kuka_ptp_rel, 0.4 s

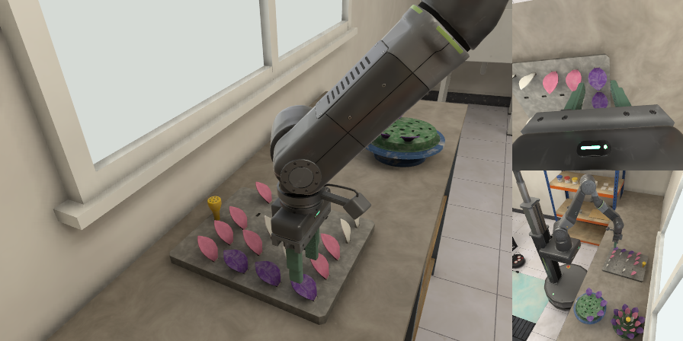R joints -25 40 95 0 45 27, 501 133 94, 0 0 -100, 4 100 0, 48. Torso joints 469. Base. Camera 302 566 547, 46 -73 -50, -87 -49 -8

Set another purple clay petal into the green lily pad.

PTP_REL {A1 0.05, A2 0.49, A3 0.07, A4 -0.01, A5 -0.55, A6 -0.06}
